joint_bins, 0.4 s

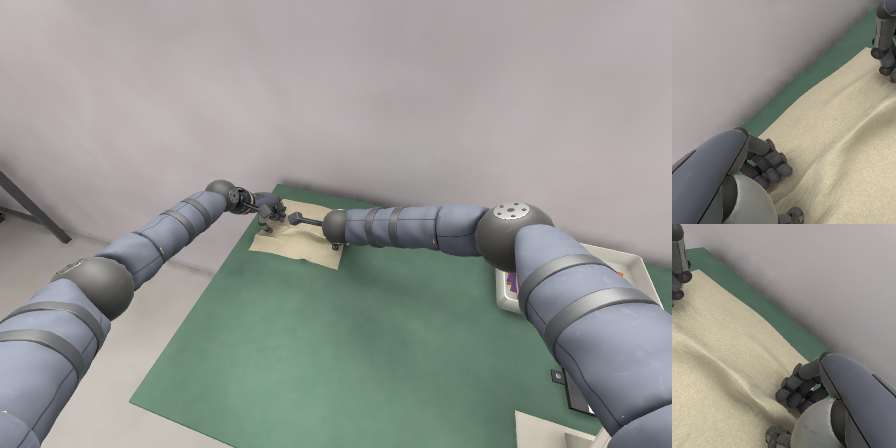R joints 73 6 -111 63 39 -56 99, 645 -5 14, 5 6 -100, 98 -21 3, 28, tips 15 29 123, 21 71 125, 4 72 124, -12 71 122, -28 74 109. L joints 57 23 -66 44 77 -38 -17, 708 177 15, 0 -8 -100, -88 48 -4, 33, tips 15 -24 123, 21 -72 125, 4 -74 125, -13 -73 122, -28 -75 109. Torso joints 801. Base. Head 0 48. Camera 128 -1 661, 67 0 -74, 0 -100 0

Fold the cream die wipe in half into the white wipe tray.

128 129 128 131 127 126 130 157 129 120 128 128 131 128 128 132 128 128 131 128 128 132 128 126 133 127 137 125 128 134 157 129 134 127 128 125 128 128 123 127 128 125 128 129 125 128 128 128 128 128 128 128
